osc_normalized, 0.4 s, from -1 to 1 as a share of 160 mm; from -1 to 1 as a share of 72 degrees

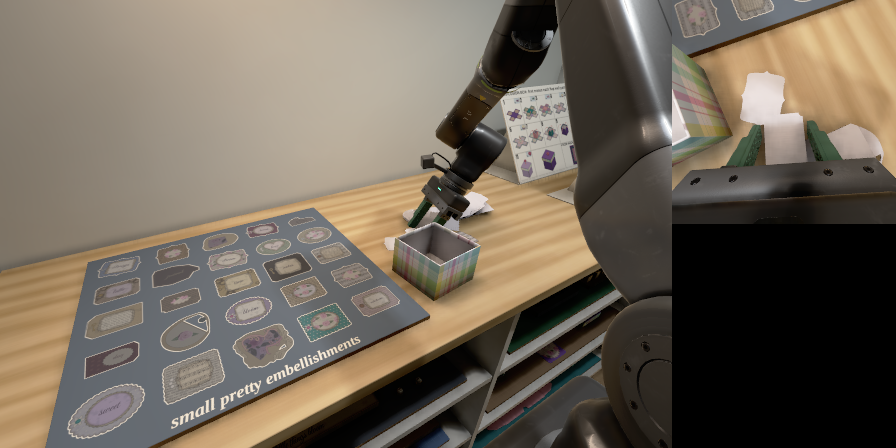R 563 -205 17, 19 46 -86, 95 -31 4, 58. Base. Camera 84 272 403, 77 -41 -49, -48 -88 -1

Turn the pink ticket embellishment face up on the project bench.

[0.000, 0.000, 0.000, 0.002, 0.002, 0.000, 0.05, 0.000, 0.000, 0.000]
